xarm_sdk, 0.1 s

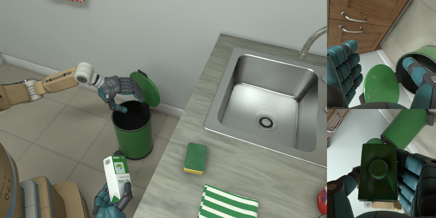R 462 -54 491, 51 82 -24, -72 26 -64, 55, tips 0 -47 180, 43 34 183, 14 34 183, -14 34 183, -43 34 183. L 642 303 627, 65 -23 -72, -74 3 -68, 95, tips 0 62 181, 43 -59 183, 14 -59 183, -14 -59 183, -43 -59 183. Camera 477 -531 1550, 24 60 -76, 93 -38 0
right.set_servo_cartesian([461.9, -54.4, 490.9, -110.7, 47.0, -47.3])
right.set_gripper_position(297)
right.move_thumb(0.0, -46.8, 180.0)
right.move_index(42.7, 33.7, 183.4)
right.move_middle(14.2, 33.7, 183.4)
right.move_ring(-14.2, 33.7, 183.4)
right.move_little(-42.7, 33.7, 183.4)
left.set_servo_cartesian([641.7, 303.1, 627.2, -136.9, -8.7, -100.6])
left.set_gripper_position(518)
left.move_thumb(0.0, 61.7, 180.7)
left.move_index(42.7, -59.3, 183.5)
left.move_middle(14.2, -59.3, 183.5)
left.move_ring(-14.2, -59.3, 183.5)
left.move_little(-42.7, -59.3, 183.5)

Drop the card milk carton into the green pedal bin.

right.set_servo_cartesian([462.0, -54.6, 490.8, -110.7, 47.1, -47.3])
right.set_gripper_position(216)
right.move_thumb(0.0, -36.7, 178.9)
right.move_index(42.7, 28.4, 182.5)
right.move_middle(14.2, 28.4, 182.5)
right.move_ring(-14.2, 28.4, 182.5)
right.move_little(-42.7, 27.7, 181.4)
left.set_servo_cartesian([608.4, 265.5, 617.2, -138.0, -12.1, -107.4])
left.set_gripper_position(524)
left.move_thumb(0.0, 61.9, 180.5)
left.move_index(42.7, -59.9, 183.4)
left.move_middle(14.2, -59.9, 183.4)
left.move_ring(-14.2, -59.9, 183.4)
left.move_little(-42.7, -59.9, 183.4)
